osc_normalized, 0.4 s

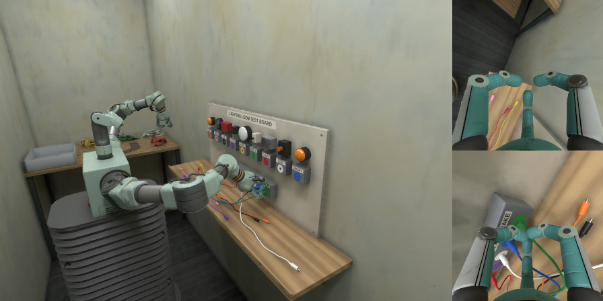R 609 -355 99, 72 -3 -70, -70 4 -72, 2, tips 0 -6 131, 9 2 132, -10 5 133. L 435 483 283, 29 51 -81, 40 71 58, 22, tips 0 19 133, 16 -10 133, -17 -9 133. Base. Camera 5 -1182 640, 44 84 -31, 88 -48 -4

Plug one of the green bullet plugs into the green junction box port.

[0.078, 0.001, 0.013, 0.000, 0.000, 0.000, 1.00, 0.000, 0.000, 0.000, 0.000, 0.000, 0.000, 0.000, 0.000, 0.000, -0.002, 0.000, 0.001, 0.000, 0.000, 0.000, 0.69, 0.000, 0.000, 0.000, 0.000, 0.000, 0.000, 0.000, 0.000, 0.000, 0.000, 0.000, 0.000]
